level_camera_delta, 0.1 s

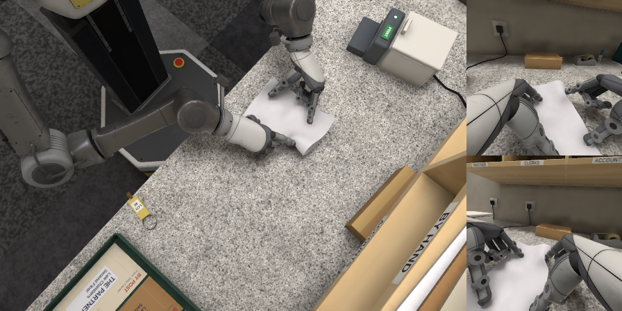R 98 920 277, 52 82 26, 73 -26 -64, 65, tips 9 -6 134, 16 105 136, 7 47 80, -11 44 71. L 143 922 342, -36 79 -50, -83 -3 56, 71, tips 9 9 133, 16 -110 135, 7 -47 80, -11 -44 71. Camera 953, -1 97 23, 100 1 0

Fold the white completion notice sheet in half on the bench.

R500495499499500499502t500499500i500504498m499500500r500500501 L500500500500500500501t500500500i500500500m500500500r500500499
